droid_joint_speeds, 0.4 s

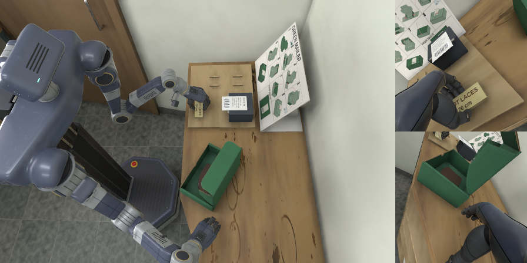R joints 26 35 3 76 40 -108 -79, 501 -293 908, 3 5 -100, 43 90 5, 96, tips 15 -13 123, 21 106 124, 4 107 125, -13 107 121, -28 103 103. L joints 29 -1 -8 117 9 -81 -14, 415 285 888, -1 -1 -100, -100 -9 1, 35, tips 16 -23 124, 21 -73 125, 4 -73 125, -13 -73 122, -28 -71 109. Torso joints 624. Base. Camera 584 -415 2022, -12 44 -89, 99 12 -8

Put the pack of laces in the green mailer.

[0.00, 0.00, 0.00, 0.00, 0.00, 0.00, 0.00, 0.00, 0.000, 0.000, 0.000, 0.000, 0.000, 0.000, 0.000, 0.000, 0.000, 0.000, 0.000, 0.000, 0.000, 0.000, 0.000, 0.00, 0.03, 0.00, 0.03, 0.00, -0.06, 0.02, 0.79, 0.001, -0.004, 0.000, 0.000, 0.000, 0.000, 0.000, 0.000, 0.000, 0.000, 0.003, -0.002, 0.000, 0.000, 0.000, 0.000, 0.000, 0.000, 0.000]
